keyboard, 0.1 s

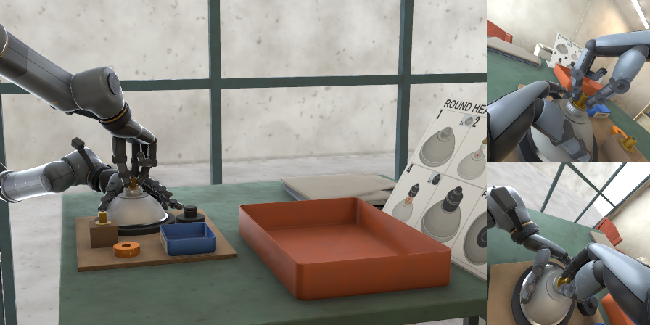R -231 279 1358, 1 100 0, 53 -1 85, 8, tips 17 30 124, 24 56 125, 6 54 125, -13 40 67. L -231 337 1358, 22 40 -89, -97 9 -20, 96, tips 21 16 121, 31 -120 117, 6 -109 123, -22 -144 97. Base. Camera 388, 0 18 98, 100 1 0

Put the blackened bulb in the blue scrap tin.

R> r1 x8 thumb 0 3 -2 index -1 -1 -1 middle 0 -2 -1
